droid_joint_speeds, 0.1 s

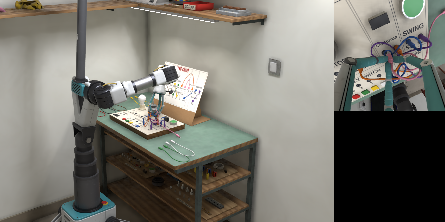R joints 112 20 -115 78 -61 92 13, 506 -50 907, -32 -14 -94, -73 -59 34, 5, tips 0 -9 198, 8 9 200, -6 2 198. Torso joints 280. Base. Camera -1109 -2290 1935, 57 75 -34, 79 -61 0

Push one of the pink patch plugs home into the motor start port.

[-0.01, 0.00, 0.00, 0.00, -0.01, -0.01, 0.00, 1.00, 0.000, 0.000, 0.000, 0.000, 0.000, 0.000, 0.000, 0.000, 0.000, 0.000, 0.000, 0.000, 0.00]
